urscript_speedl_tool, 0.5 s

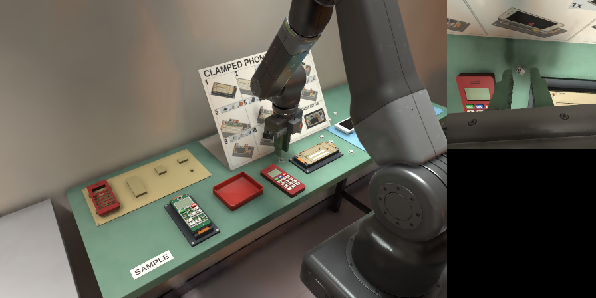R 152 553 760, 0 100 0, 74 0 67, 22. Base. Camera 594, -2 58 81, 100 4 0

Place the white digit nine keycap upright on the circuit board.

speedl(in_tool([-0.006, -0.002, 0.028, 0.00, 0.00, -1.54]), a=5)
rq_move(214)
set_base([0.000, 0.000, 0.000])
